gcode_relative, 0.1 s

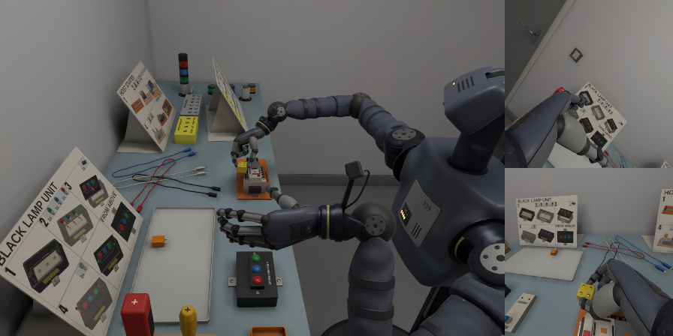R 525 -377 127, 7 63 -77, 99 -11 1, 12, tips 15 29 124, 15 67 125, 7 45 63, -11 42 56, -22 42 51. L 532 112 349, 63 -76 -17, -76 -64 4, 96, tips 15 12 123, 21 -106 124, 4 -106 125, -13 -107 122, -28 -104 102. Base. Camera 566 624 753, -6 -84 -54, -100 4 5

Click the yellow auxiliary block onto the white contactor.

T1 G91 G1 X-11.1 Y-11.2 Z-3.2 A-0.1 B-0.1 C1.6 S0.1
